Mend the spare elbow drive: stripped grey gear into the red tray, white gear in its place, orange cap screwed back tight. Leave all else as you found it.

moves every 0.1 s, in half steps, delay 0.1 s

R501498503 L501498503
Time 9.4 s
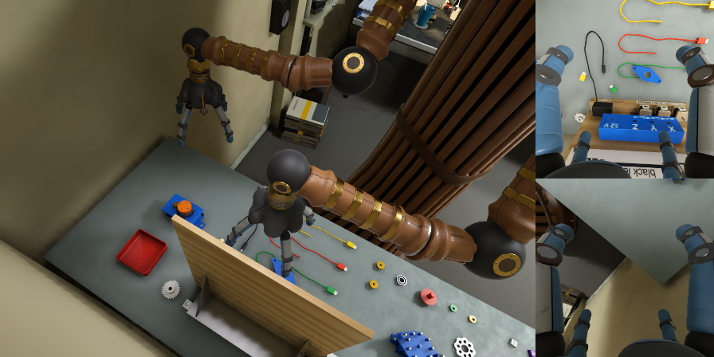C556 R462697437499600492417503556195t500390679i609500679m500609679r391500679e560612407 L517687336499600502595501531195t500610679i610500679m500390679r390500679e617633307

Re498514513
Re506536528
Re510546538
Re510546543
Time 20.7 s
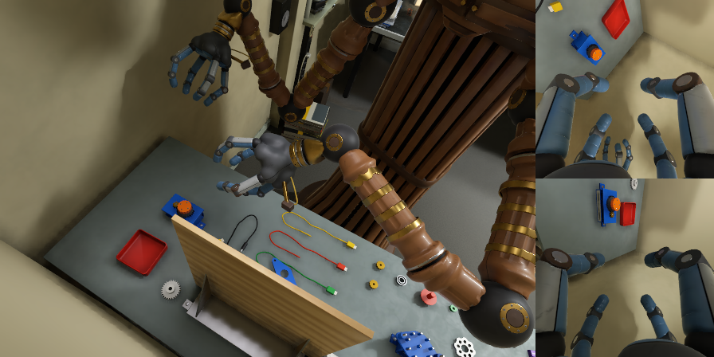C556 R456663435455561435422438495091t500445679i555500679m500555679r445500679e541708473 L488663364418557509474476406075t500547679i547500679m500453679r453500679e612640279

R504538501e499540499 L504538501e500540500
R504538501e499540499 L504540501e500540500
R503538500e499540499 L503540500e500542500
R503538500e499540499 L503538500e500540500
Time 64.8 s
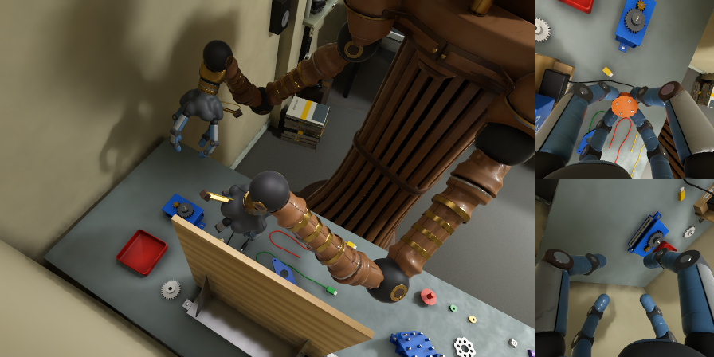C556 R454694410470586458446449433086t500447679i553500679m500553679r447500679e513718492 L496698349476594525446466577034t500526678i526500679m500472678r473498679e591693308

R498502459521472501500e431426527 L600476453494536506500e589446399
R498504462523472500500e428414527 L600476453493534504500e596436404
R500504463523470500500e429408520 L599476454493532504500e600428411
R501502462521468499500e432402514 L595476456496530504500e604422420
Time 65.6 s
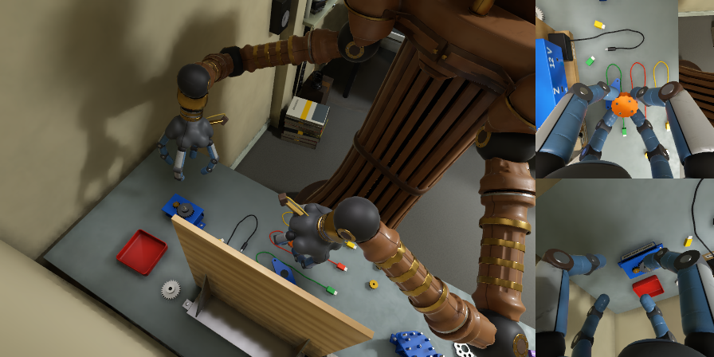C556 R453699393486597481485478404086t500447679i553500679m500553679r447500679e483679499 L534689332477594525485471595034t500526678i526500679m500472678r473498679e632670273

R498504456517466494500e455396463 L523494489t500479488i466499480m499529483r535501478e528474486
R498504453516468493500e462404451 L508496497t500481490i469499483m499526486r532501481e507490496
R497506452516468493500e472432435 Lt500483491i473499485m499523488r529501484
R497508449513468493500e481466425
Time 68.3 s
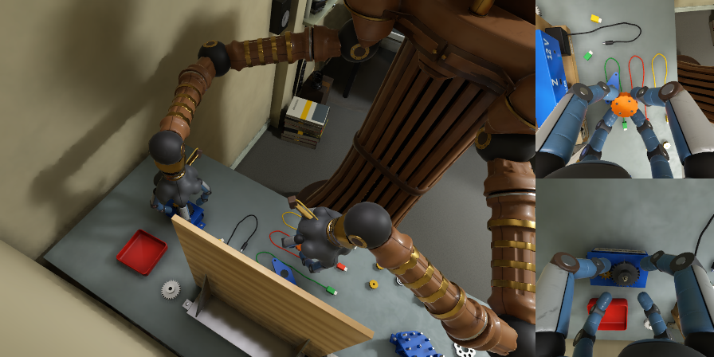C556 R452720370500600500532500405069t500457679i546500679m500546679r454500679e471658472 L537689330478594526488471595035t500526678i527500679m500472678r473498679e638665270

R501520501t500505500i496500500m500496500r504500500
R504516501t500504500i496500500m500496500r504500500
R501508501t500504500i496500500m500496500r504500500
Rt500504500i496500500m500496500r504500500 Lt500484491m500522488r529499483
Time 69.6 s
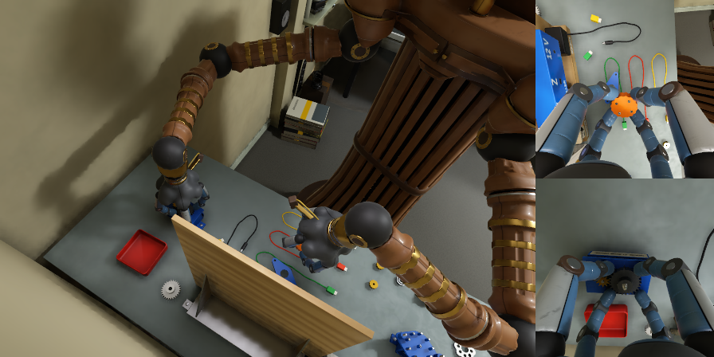C556 R452724370500600500532500405056t500464679i533500679m500539678r464500679e472660473 L537688330478594526488471595035t500526678i527500679m501472679r473497679e638665270

Rt500505498
R501504501m500494498
R501496501
R501486501 Lt500485492i472499484m498523488r529501483
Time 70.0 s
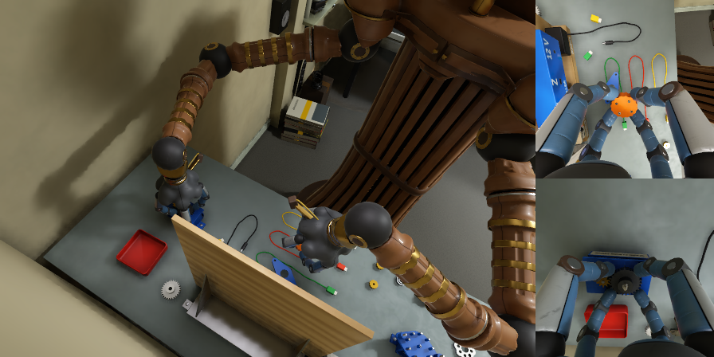C556 R452724370500600500532500405052t500465678i533500678m500536678r466500678e472660473 L537688330478594526488471595035t500526678i527500679m501472679r473497679e638665270

R503474500
R503466500i493499497r507500498
R503462500
R500462500
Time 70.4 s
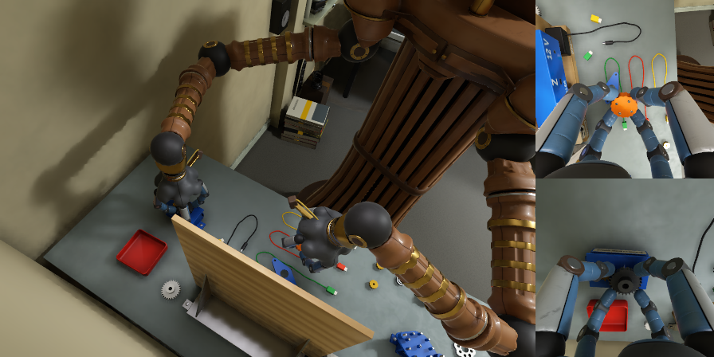C556 R452718370500600500532500405052t500465678i533500678m500536678r466500678e471657473 L537688330478594526488471595035t500526678i527499679m500472679r473498679e638665270

R494464492
R483468480
R465476459e496474445
R448486442500502500500e497468424
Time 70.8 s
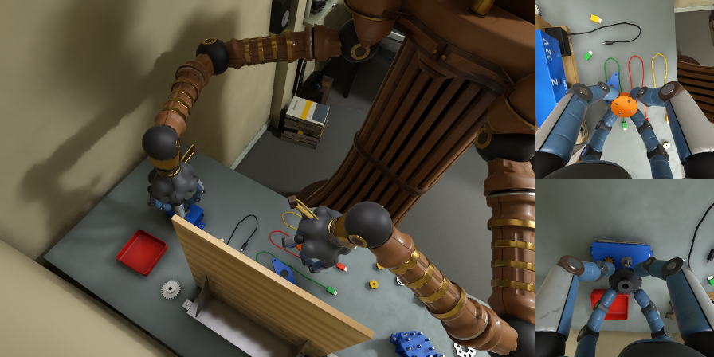C556 R449712367500600500532500405052t500465678i533500678m500536678r466500678e470654470 L537688330478594526488471595035t500526678i527499679m500472679r473498679e638665270

R438494429
R432498424499502501500
R432502424500504503500 L503498500501500501500
R436504428
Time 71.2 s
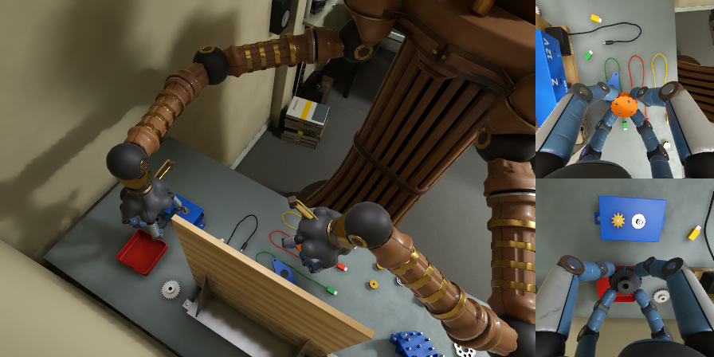C556 R434711351502600500531500405052t500465678i533500678m500536678r466500678e471648451 L537688330478594526488471595035t500526678i527499679m500472679r473498679e638665270

R449516441499502504500e528486404
R463528458e527494422
R477532477
R490532493
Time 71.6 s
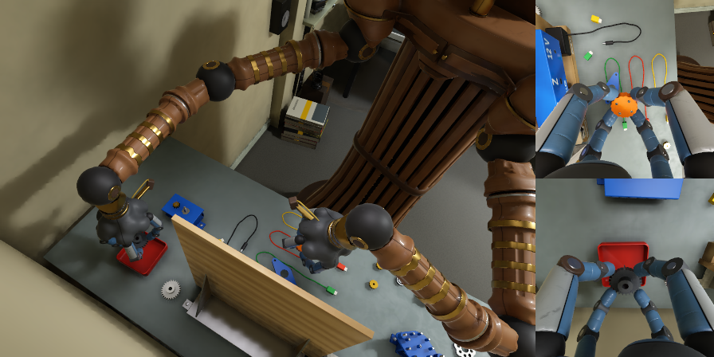C556 R423715339502600501530500404052t500465678i533500678m500536678r466500678e476645430 L537688329477594526488471595035t500526678i527499679m500472679r473498679e639665270

R499520501
R503506503
hold
hold
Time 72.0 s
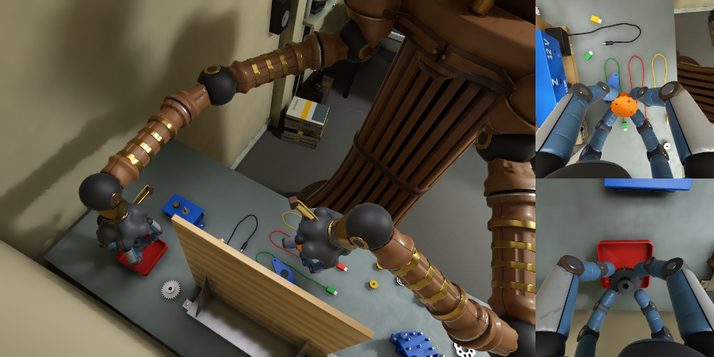C556 R423719339500600500529500404052t500465678i533500678m500536678r466500678e477647428 L537688330477594526488471595035t500526678i527499679m500472679r473498679e639665270

R501514501
R501532501m499495499r508499497
R503544500500498500500
R503548503499496501500
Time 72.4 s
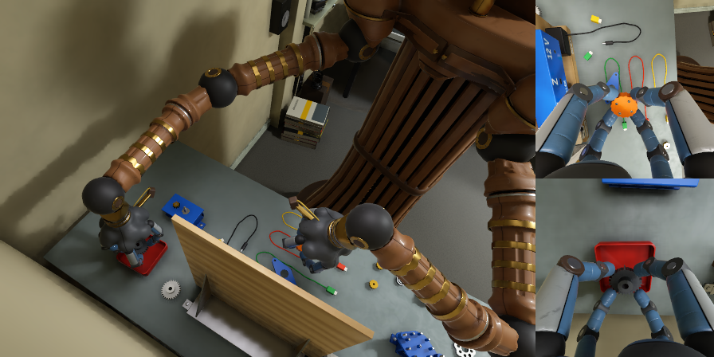C556 R423724338500600500530500405052t500465678i533500678m500536678r466500678e478649428 L537688330477594526488470595035t500526678i527499679m500472679r473498679e639665270

R503546503
R503536503
R504526501
R503518503500500500500 Lt500485493i471499483m500523488r530500482
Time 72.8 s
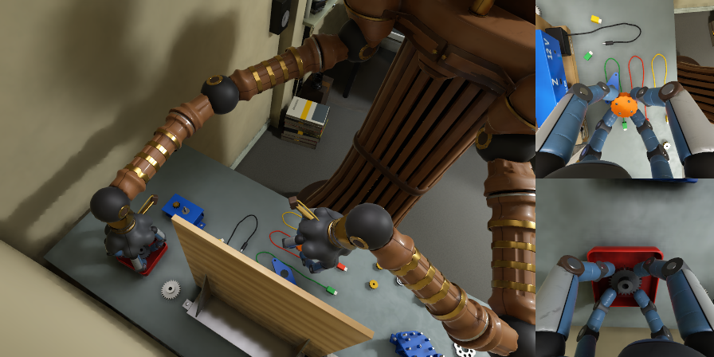C556 R423734338500600500531500405052t500465678i533500678m500536678r466499678e479655427 L537688330477594526488470595035t500526678i527499679m500472679r473498679e639665270

R500508503
hold
hold
hold
hold
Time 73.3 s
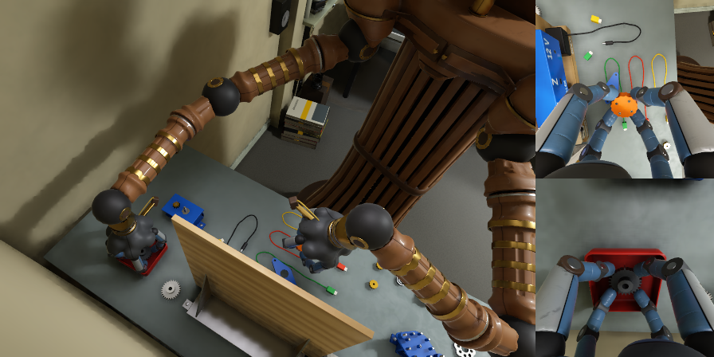C556 R423736338500600500531500405052t500465678i533500678m500536678r466499678e480656427 L537688330477594526488470595035t500526678i527499679m501472679r473498679e639665270

R503498503t500503499i495499498m500496498r506500498
R503496503t500501499i498500499m500499499r502500499
Rt500499500i501500500m500501500r499500500
R501492501t500499500i501500500m500501500r499500500
R501484501t500498500i502500500m500502500r498500500e503486486
R503474503t500498500i503500500m500503500r498500500
R501462504t500494500i508500500m500506500r493500500
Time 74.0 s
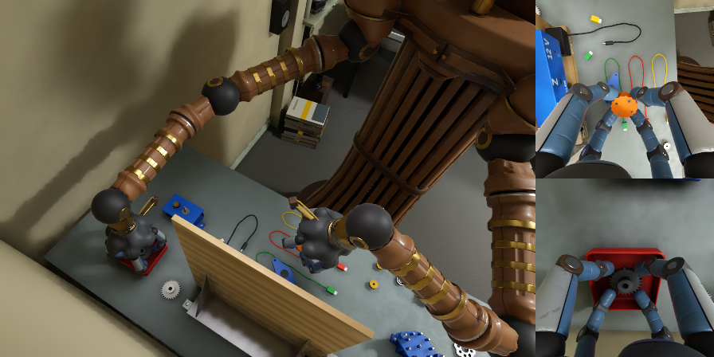C556 R423734338500600500531500405055t500463678i534500678m500538678r464499679e479654427 L537688330477594526488470595035t500526678i527499679m501472679r473498679e639665270

R503452503500498500500t500489500i513500500m500511500r488500500
R506438500500488500500t500487501i515500501m500513501r486500501
R507432496500478500500m500509501
R514440486501470499500r494501500
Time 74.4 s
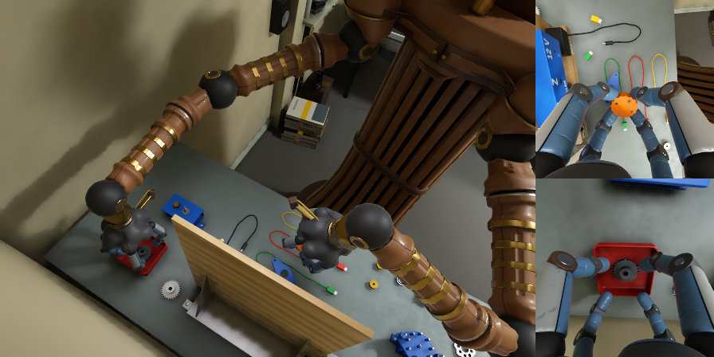C556 R423724338499600500535500406076t500452678i546500678m500548678r453499679e477650429 L537688330477594526488470595035t500526678i527499679m501472679r473498679e639665270

R524452476501466499500t500498500i503500500
R532472467500466500500m500501500e513482465
R534488463500466500500e517486460
R531500463500466500500
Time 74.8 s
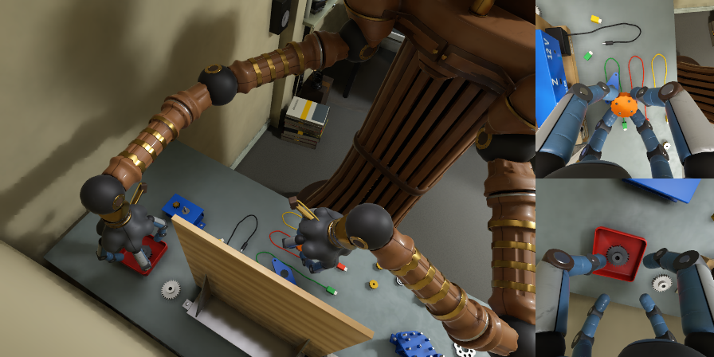C556 R427714333500600500557500418085t500447679i552500679m500552679r448500679e478644425 L537688330477594526488470595035t500526678i527499679m501472679r473498679e639665270

R534506463500466500500
R534510463500466500500
R535510462500466500500
R537512460500468500500
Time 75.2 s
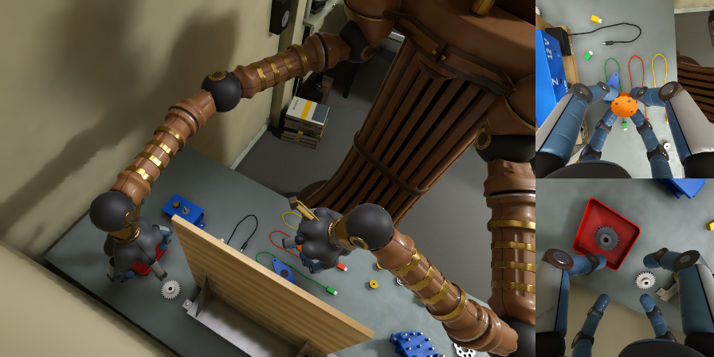C556 R434715324500600500577500436086t500447679i553500679m500553679r447500679e481644418 L537688329477594526488470595035t500526678i527499679m501472679r473498679e639665270

R537512460499470501500
R532508467499478501500
R524504476500486500500
R511502489499492499500
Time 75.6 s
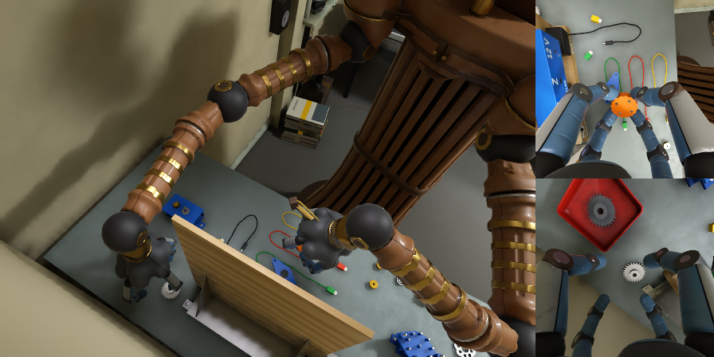C556 R441718315500600500589500454086t500447679i553500679m500553679r447500679e486645410 L537688329477594526488470595035t500526678i527499679m501472679r473498679e639665270

hold
R501498504
hold
R501498504
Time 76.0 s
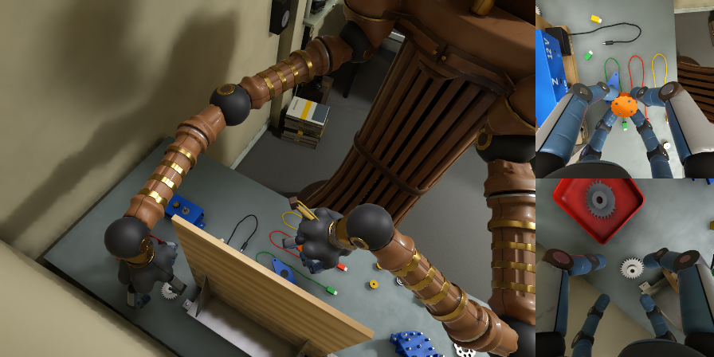C556 R443718313501600500590499457086t500447679i553500679m500553679r447500679e487645408 L537688329477594526488470595035t500526678i527499679m501472679r473498679e639665270

hold
R501498504
R500498506
hold
hold
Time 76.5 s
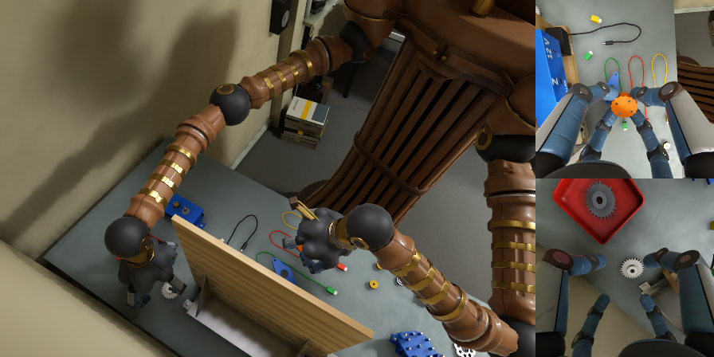C556 R442718313501600500590499457086t500447679i553500679m500553679r447500679e487645409 L537688329477594526488470595035t500526678i527499679m501472679r473498679e639665270

hold
R507510501t500501500i499500500m500499500r501500500
R510522499500502500500t500507499i490500498m500490498r510500498e514508486
R513534496t500502500i498500500m500497500r502500500e517510480
